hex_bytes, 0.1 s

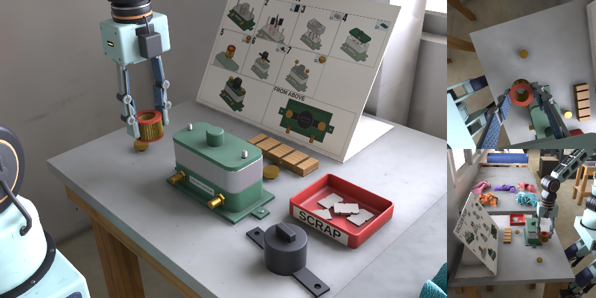R -156 399 780, 0 100 0, 73 0 68, 51. Camera 513, -2 51 86, 100 5 0

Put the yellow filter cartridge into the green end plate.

6C086F712800800800AC5
